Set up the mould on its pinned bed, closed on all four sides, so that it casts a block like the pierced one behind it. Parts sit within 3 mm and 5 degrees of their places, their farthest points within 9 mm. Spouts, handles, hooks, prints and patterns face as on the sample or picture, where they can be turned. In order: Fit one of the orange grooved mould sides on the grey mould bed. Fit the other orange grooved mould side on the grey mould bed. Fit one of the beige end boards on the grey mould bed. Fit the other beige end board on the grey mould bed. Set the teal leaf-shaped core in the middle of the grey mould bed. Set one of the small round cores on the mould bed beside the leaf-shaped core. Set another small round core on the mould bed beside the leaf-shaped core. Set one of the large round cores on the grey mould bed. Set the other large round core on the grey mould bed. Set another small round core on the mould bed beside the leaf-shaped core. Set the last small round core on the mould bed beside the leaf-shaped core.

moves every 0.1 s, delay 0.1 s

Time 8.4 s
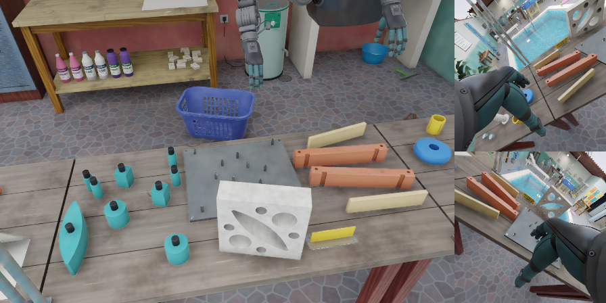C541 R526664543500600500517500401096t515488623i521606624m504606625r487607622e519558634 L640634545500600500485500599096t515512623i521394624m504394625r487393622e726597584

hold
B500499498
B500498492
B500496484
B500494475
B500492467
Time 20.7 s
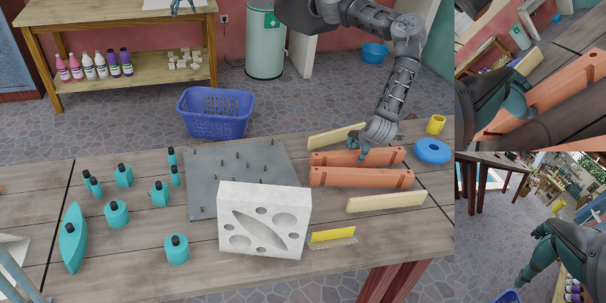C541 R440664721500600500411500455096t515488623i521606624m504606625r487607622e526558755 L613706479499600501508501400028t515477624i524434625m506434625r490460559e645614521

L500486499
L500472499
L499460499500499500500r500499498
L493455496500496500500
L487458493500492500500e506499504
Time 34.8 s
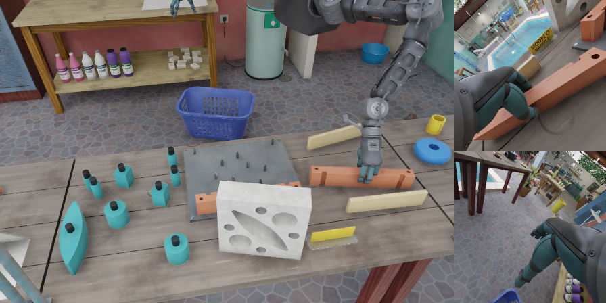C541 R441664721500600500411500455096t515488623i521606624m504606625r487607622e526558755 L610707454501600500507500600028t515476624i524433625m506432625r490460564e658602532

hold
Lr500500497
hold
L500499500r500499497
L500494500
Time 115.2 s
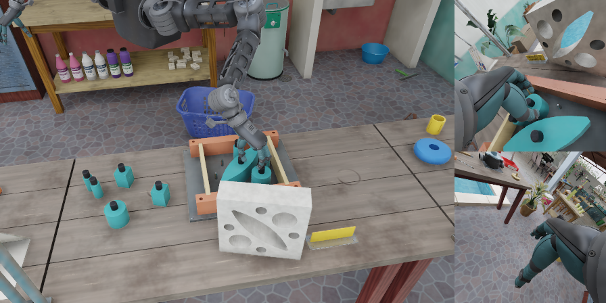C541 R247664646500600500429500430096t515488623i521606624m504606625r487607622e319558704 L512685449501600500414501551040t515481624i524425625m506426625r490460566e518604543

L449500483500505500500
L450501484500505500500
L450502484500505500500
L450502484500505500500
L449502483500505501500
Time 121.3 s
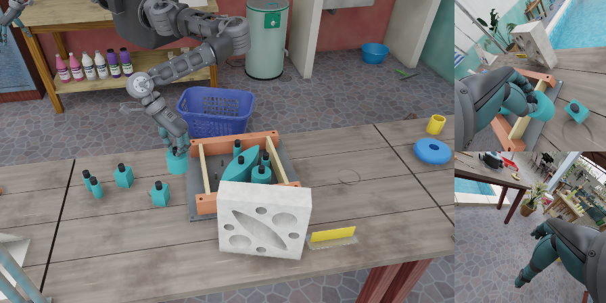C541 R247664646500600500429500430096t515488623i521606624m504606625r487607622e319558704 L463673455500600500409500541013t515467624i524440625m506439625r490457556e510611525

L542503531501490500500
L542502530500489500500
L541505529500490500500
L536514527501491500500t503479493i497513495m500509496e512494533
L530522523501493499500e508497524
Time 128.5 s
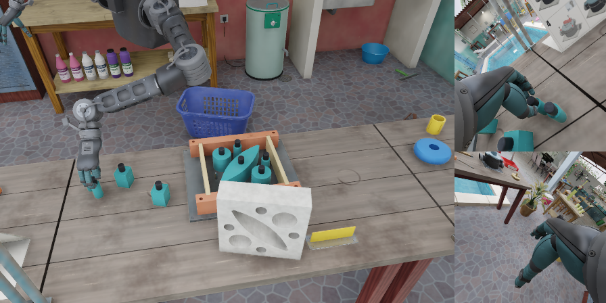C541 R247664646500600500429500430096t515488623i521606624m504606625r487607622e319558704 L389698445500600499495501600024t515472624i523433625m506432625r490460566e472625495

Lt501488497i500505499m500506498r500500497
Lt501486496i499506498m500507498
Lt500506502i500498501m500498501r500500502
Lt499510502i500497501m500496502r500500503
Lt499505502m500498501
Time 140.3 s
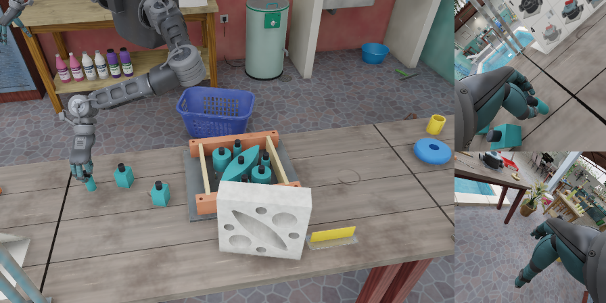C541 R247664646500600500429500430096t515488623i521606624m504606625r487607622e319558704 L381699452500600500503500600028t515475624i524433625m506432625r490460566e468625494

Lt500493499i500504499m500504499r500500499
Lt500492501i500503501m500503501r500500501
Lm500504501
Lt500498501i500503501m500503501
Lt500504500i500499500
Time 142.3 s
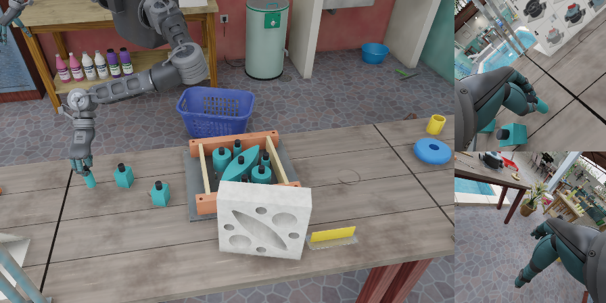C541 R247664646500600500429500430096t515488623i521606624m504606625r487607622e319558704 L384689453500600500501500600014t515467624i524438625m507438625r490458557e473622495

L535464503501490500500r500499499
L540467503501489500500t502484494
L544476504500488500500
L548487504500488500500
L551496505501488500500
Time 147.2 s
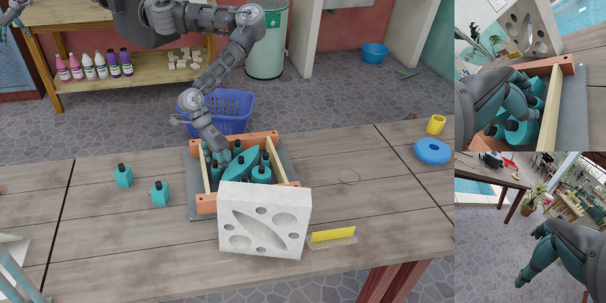C541 R247664646500600500429500430096t515488623i521606624m504606625r487607622e319558704 L487695460500600499426501567044t515483624i524423626m506423625r490460565e519612544

L499474502t500509500r500500501
L497464506
L496460512e505496519
L493462519500500500500e504498520
L491468520e505499520
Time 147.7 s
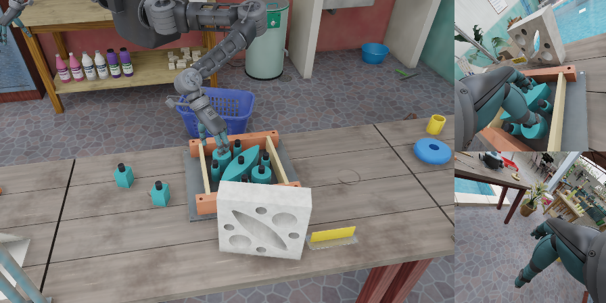C541 R248664646500600500429500430096t515488623i521606624m504606625r487607622e319558704 L485679464501600499426501567061t515491624i524415626m506415625r490460566e521610550

L493476517
L495484511500500500500
hold
L499499501
hold
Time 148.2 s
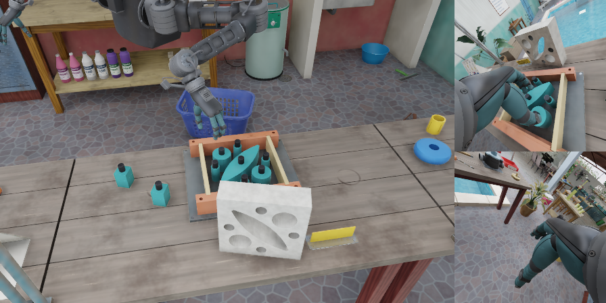C541 R248664646500600500429500430096t515488623i521606624m504606625r487607622e318558704 L483670471501600499426501567061t515492624i524415626m506415625r490460566e523610557

hold
hold
hold
hold
hold
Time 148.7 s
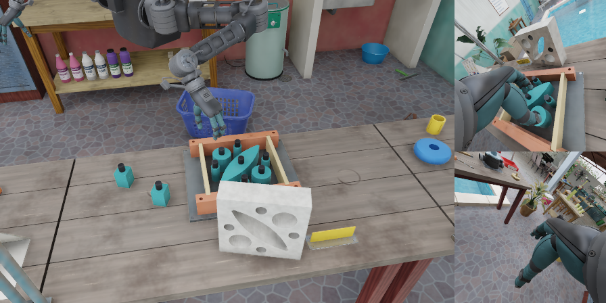C541 R247664646500600500429500430096t515488623i521606624m504606625r487607622e318558704 L483670471501600499426501567061t515492624i524415626m506415625r490460566e523610557

hold
hold
hold
hold
hold
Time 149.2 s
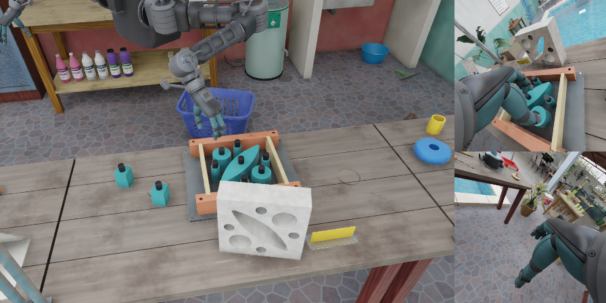C541 R247664646500600500429500430096t515488623i521606624m504606625r487607622e318558704 L483670471501600499426501567061t515492624i524415626m506415625r490460566e523610557

done
